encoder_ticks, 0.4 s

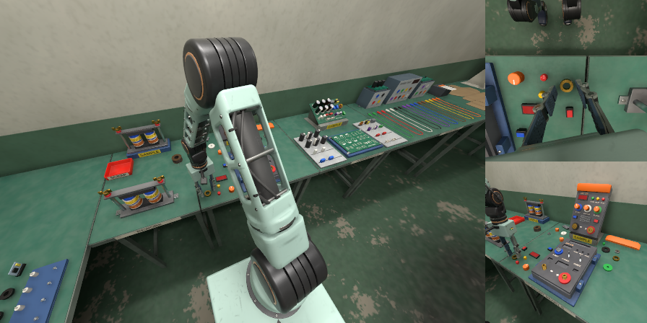R joints -8 35 6 114 -7 32 5, 462 98 34, -1 0 -100, -23 97 0, 46. Torso joints 324. Base. Camera -5 105 681, 64 -26 -72, -37 -93 0
1961,2447,2120,3341,1971,2417,2108,46,324,0,0,2048

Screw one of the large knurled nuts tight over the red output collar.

1959,2459,2117,3343,1969,2401,2110,46,324,0,0,2048
